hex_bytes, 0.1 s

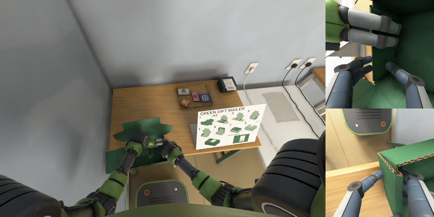R 37 996 241, -25 96 10, -96 -24 -11, 5, tips 0 0 144, 12 20 146, -12 24 145. L -2 951 299, 75 64 20, -64 77 -6, 29, tips 0 22 146, 12 -25 147, -12 -23 147. Base. Camera 1023, 0 86 51, 100 0 0

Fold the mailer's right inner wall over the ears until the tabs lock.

800800800800800800FFF800800800800800800800800800802835813800800800CB1800800800800800800800800800800800800
